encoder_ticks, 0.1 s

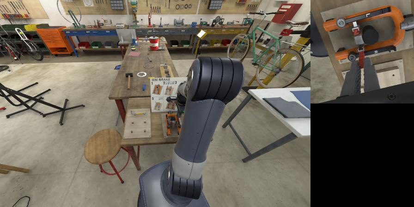R joints 27 25 101 0 55 75, 399 -172 154, -1 0 -100, 98 -21 -1, 8. Torso joints 547. Camera 18 128 726, 67 -22 -71, -31 -95 0
2354,2328,3193,2045,2676,2904,8,547

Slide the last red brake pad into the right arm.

2340,2326,3198,2047,2675,2954,0,547
